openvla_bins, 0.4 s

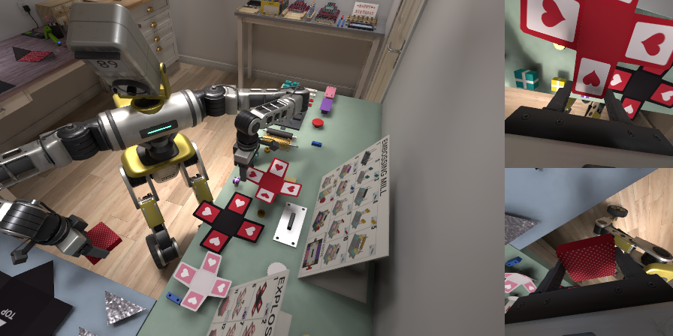R -431 206 714, 15 48 86, -81 -43 38, 86. L -18 11 921, -2 69 73, -37 67 -64, 59. Base. Camera 774, 2 -69 -72

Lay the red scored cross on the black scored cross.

128 128 128 128 128 128 194 67 162 100 129 134 134 130 128 128 128
